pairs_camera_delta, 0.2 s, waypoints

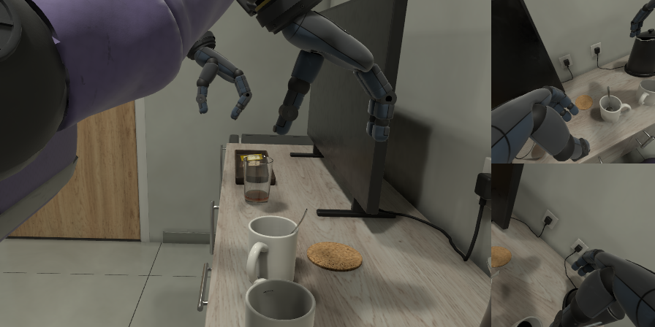R 90 -41 429, -4 96 28, 100 3 3, 83, tips 17 -11 104, 26 92 107, 7 92 107. L -47 -100 731, -12 99 -10, -99 -13 -9, 42, tips 17 -12 106, 26 -69 107, 7 -69 107. Camera 371, 3 -96 -29

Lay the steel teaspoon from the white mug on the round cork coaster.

R: position x=+0 y=+0 z=+0 rotation rx=+0.1 ry=+0.0 rz=+0.0 | L: position x=+28 y=+21 z=-10 rotation rx=-8.6 ry=-2.2 rz=+1.0 grip=-10 thumb thumb_x=+0 thumb_y=-2 thumb_z=+0 index index_x=+0 index_y=+4 index_z=+0 middle middle_x=+0 middle_y=+3 middle_z=-1
